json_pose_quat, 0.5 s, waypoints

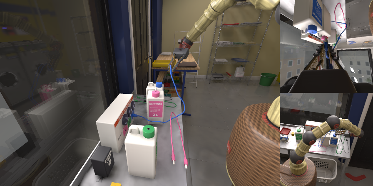R 538 -239 310, 18 86 -48, -98 19 -2, 14. Camera 383 574 539, 39 -81 -44, -91 -41 -5
{"arm": {"position": [0.538, -0.239, 0.310], "rotation": [0.400, -0.550, 0.660, 0.318], "gripper": 0.014}}

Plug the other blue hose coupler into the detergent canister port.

{"arm": {"position": [0.602, -0.224, 0.292], "rotation": [0.512, -0.472, 0.611, 0.376], "gripper": 0.000}}
